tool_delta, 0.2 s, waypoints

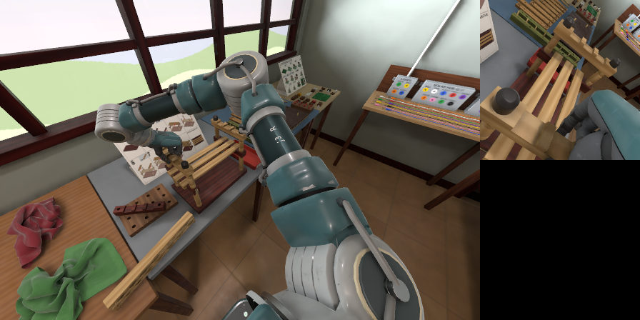R -241 405 426, -1 100 0, 66 0 75, 14, tips 15 27 124, 15 67 125, 6 45 63, -10 42 56, -22 42 51. Base. Camera 670, 0 70 71, 100 0 0

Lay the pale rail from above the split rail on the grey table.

R500500487500500500486t501514496i502486496m500500500r499501500l500500500 B500500500
